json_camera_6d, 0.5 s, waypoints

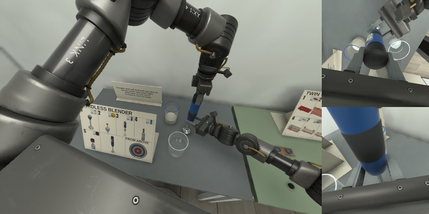R 168 68 694, -66 -30 69, 71 -54 45, 43. L 172 -41 559, 0 64 77, -16 76 -63, 44. Base. Head 22 50. Camera 727, 0 -64 -77
{"right": {"position": [0.168, 0.068, 0.694], "rotation": [-0.235, -0.790, -0.566, 0.713, -0.536, 0.453], "gripper": 0.043}, "left": {"position": [0.172, -0.041, 0.559], "rotation": [0.987, 0.126, -0.099, -0.160, 0.757, -0.633], "gripper": 0.044}, "base": [0.000, 0.000, 0.000], "head": [0.383, 0.874]}

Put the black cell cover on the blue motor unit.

{"right": {"position": [0.167, 0.068, 0.693], "rotation": [-0.248, -0.787, -0.565, 0.703, -0.547, 0.454], "gripper": 0.034}, "left": {"position": [0.172, -0.039, 0.561], "rotation": [0.284, 0.738, -0.612, -0.959, 0.218, -0.181], "gripper": 0.034}, "base": [0.000, 0.000, -0.001], "head": [0.382, 0.874]}
